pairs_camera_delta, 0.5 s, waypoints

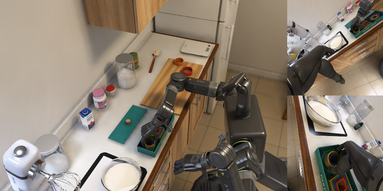R 34 260 1593, 6 72 69, -94 28 -21, 35, tips 16 12 124, 15 80 125, 7 45 63, -10 43 56, -22 42 50. L 197 313 1178, 6 72 69, 90 26 -35, 96, tips 15 12 123, 21 -106 124, 4 -106 125, -13 -107 122, -28 -104 102. Base. Camera 1331, -6 -72 -69

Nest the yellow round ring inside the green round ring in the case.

R: position x=+0 y=+8 z=+8 grip=-15 thumb thumb_x=+0 thumb_y=+15 thumb_z=-2 index index_x=+1 index_y=-16 index_z=-2 middle middle_x=+0 middle_y=+0 middle_z=+0 ring ring_x=+0 ring_y=+0 ring_z=+0 little little_x=+1 little_y=-1 little_z=+1 | L: position x=+0 y=+0 z=+0 | base forward=+0 left=+0 turn_left=+0.0
